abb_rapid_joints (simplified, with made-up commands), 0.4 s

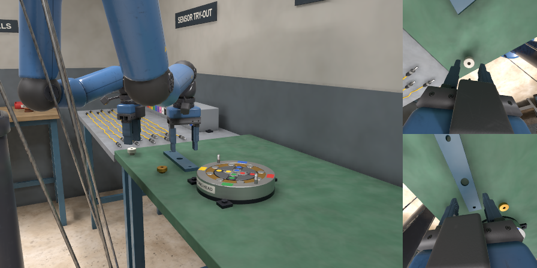R joints -48 21 76 0 -98 -26, 406 142 918, 0 -1 -100, 96 -28 0, 58. L joints 26 -15 119 1 -103 -77, 311 327 916, 0 -1 -100, -78 -63 1, 44. Torso joints 799. Base. Camera -86 -719 1188, 53 82 -23, 84 -54 0
T_ROB_R: MoveAbsJ [-47.6,21.2,76.1,-0.1,-97.7,-26.2], v10, fine, tool0;
T_ROB_R: g_MoveTo 58.4;
T_ROB_L: MoveAbsJ [26.3,-15.5,118.5,0.7,-103.2,-77.1], v10, fine, tool0;
T_ROB_L: g_MoveTo 43.7;
Set_torso [799.2];
Set_base [0.0,0.0,0.0];

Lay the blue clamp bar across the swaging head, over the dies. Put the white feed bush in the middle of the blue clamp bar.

T_ROB_R: MoveAbsJ [-50.3,25.8,65.7,0.0,-91.3,-31.4], v150, fine, tool0;
T_ROB_L: MoveAbsJ [26.8,-15.4,117.7,0.1,-102.4,-77.8], v20, fine, tool0;
Set_base [-0.1,0.1,0.0];
